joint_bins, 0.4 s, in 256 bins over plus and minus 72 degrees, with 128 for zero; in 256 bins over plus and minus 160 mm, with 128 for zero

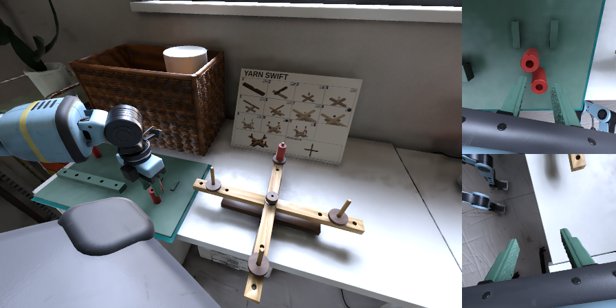R joints 112 45 -68 92 102 -96 -63, 533 -211 181, -13 33 -93, 93 37 0, 62. L joints 132 99 -109 131 83 -84 42, 329 447 73, 0 0 -100, 18 -98 0, 37. Torso joints 336. Base. Head 39 41. Camera 202 53 509, 58 48 -66, 64 -77 0

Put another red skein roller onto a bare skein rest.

128 128 128 128 128 128 128 144 122 126 124 126 123 136 129 86 128 128 128 128 128 128
